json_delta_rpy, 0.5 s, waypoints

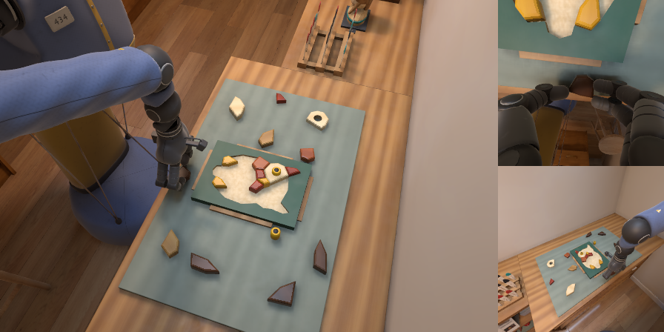R 558 -172 34, 0 0 -100, 22 -97 0, 37, tips 0 -31 159, 15 28 160, -15 29 160. Base. Camera 980 -578 893, -26 49 -83, 88 47 0

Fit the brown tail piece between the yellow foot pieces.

{"arm": {"position": {"x": 0.8, "y": 0.1, "z": 5.7}, "grip": 0.14, "thumb": {"thumb_x": 0.0, "thumb_y": 6.0, "thumb_z": -3.0}, "index": {"index_x": 0.0, "index_y": -5.9, "index_z": -2.2}, "middle": {"middle_x": 0.0, "middle_y": -5.0, "middle_z": -2.0}}}
